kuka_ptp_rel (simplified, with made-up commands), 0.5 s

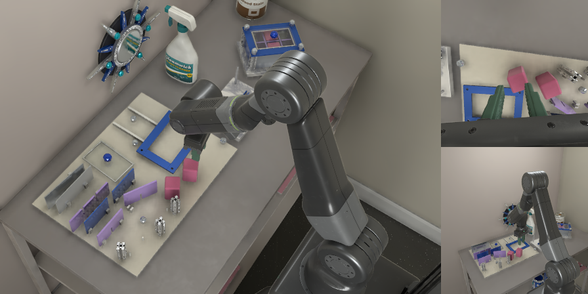R joints 1 40 94 -1 46 -15, 523 -78 143, 0 -1 -100, -24 97 -1, 32. Torso joints 537. Base. Camera 78 642 1445, 26 -49 -83, -82 -57 8

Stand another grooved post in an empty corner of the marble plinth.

PTP_REL {A1 -14.59, A2 0.23, A3 -0.49, A4 0.36, A5 0.08, A6 6.85}
